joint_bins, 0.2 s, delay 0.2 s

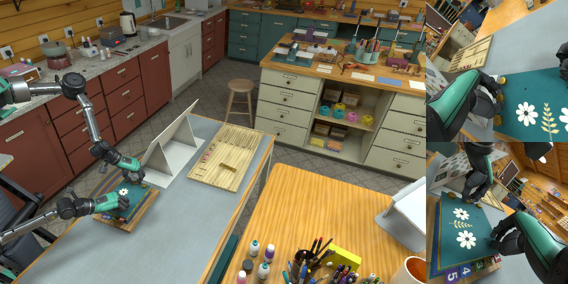R joints 28 14 -49 85 23 -31 5, 519 77 82, 32 28 -91, 66 62 42, 2, tips 15 39 125, 23 56 126, 6 56 126, -10 40 66, -21 39 60. L joints 78 51 -107 100 33 -60 93, 512 227 80, 1 2 -100, -94 -33 -2, 13, tips 15 -31 124, 23 -60 125, 6 -59 125, -10 -41 58, -21 -41 53. Torso joints 352. Base. Camera 988 -568 977, -12 78 -61, 99 17 1

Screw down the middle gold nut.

128 128 128 130 128 127 128 42 128 128 128 128 128 128 128 128 128 128 128 128 128 128 128 154 127 96 117 183 178 43 0 127 129 128 129 127 128 128 127 129 128 128 128 128 128 128 126 128 128 128
